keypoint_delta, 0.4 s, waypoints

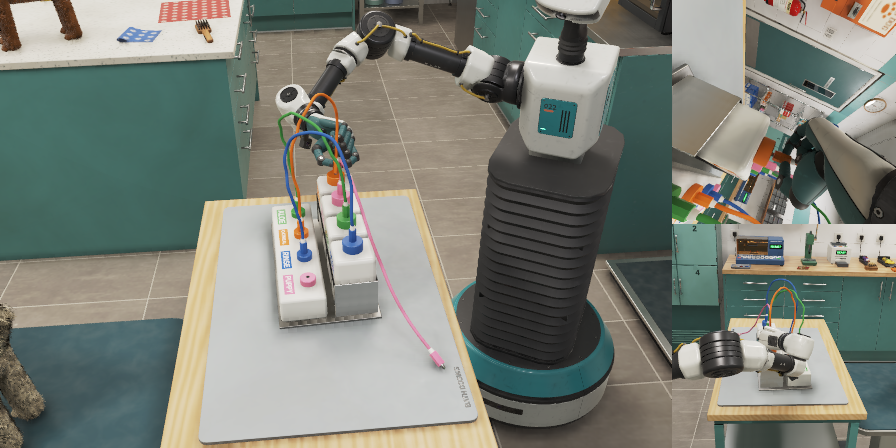R -20 706 1246, -4 28 -96, 100 -3 -5, 0, tips 15 36 105, 18 58 108, 7 44 63, -10 42 56, -22 42 51. Base. Camera 1741, -2 57 82, 100 3 0

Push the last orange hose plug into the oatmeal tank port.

R498511501504500499495501500t506522485i505476483m500500500r500500500l500500500 B500500500
